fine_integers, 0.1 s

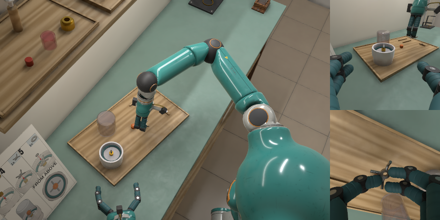R 490 -295 87, 1 8 -100, 20 98 8, 5, tips 0 -13 129, 12 13 132, -12 6 128. L 548 -8 116, 25 -96 -17, -97 -25 1, 108, tips 0 63 145, 12 -62 147, -12 -62 147. Base. Camera 460 494 1321, -3 -57 -82, -99 -7 9
49045,-29537,8737,3207,31186,1277,521,0,-1263,12923,1152,1295,13163,-1152,641,12834,54849,-768,11618,15313,-11809,12901,10793,0,6337,14526,1151,-6166,14660,-1151,-6166,14660,0,0,0

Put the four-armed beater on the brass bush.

52241,-25933,10452,1284,31310,1554,0,0,-856,12690,1152,496,12763,-1151,686,12820,54848,-769,11618,15312,-11812,12897,10788,0,6273,14502,1152,-6244,14622,-1151,-6244,14622,-1,8,-1
